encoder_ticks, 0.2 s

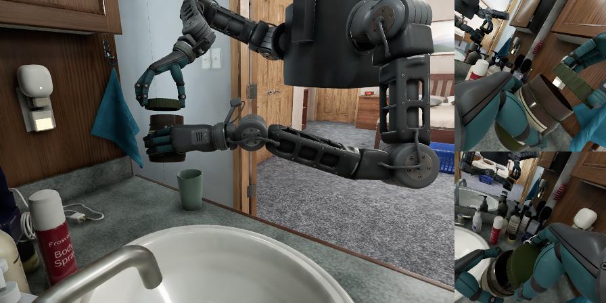R joints 120 28 -120 116 -123 53 -75, 536 -7 298, 12 21 -97, 99 5 13, 83, tips 14 -2 125, 21 95 126, 4 97 125, -12 93 122. L joints 2 19 -24 115 23 -27 63, 541 29 203, 34 -87 -35, -94 -28 -21, 86, tips 15 1 125, 20 -103 125, 4 -98 125, -13 -99 122. Torso joints 399. Base. Camera 672 688 371, -39 -87 -29, -91 42 -2
3413,2367,680,3366,648,2653,1195,83,14,-2,125,21,95,126,4,97,125,-12,93,122,2067,2260,1779,3355,2312,1741,2766,86,15,1,125,20,-103,125,4,-98,125,-13,-99,122,399,0,0,2048

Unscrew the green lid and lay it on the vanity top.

3426,2404,648,3331,697,2624,1115,68,17,40,122,20,72,126,4,84,125,-12,86,122,2087,2311,1763,3341,2366,1771,2756,71,17,-45,120,20,-89,129,5,-85,125,-13,-92,123,398,0,0,2048
